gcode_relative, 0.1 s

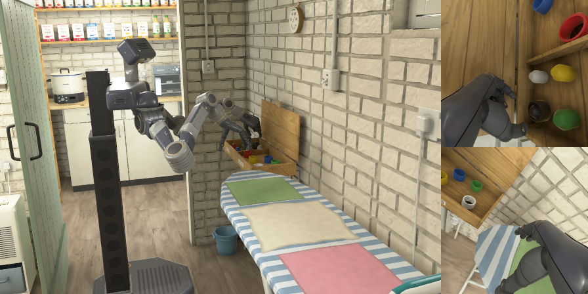R 423 -265 177, 0 0 -100, 100 0 0, 96, tips 15 -12 123, 21 106 124, 4 106 125, -13 107 122, -28 104 102. L 694 283 82, 38 32 -86, -64 77 0, 32, tips 15 -14 124, 15 -79 125, 6 -44 74, -10 -40 65, -21 -39 59. Base. Camera -19 -1925 651, 22 94 -26, 97 -23 -3

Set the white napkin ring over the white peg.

T2 G91 G1 X-2.9 Y-10.1 Z0.4 A-0.5 B-0.1 C-0.5 S35.3
T2 M100 (thumb) -0.9 3.1 0.0
T2 M100 (index) 0.0 -2.8 0.0
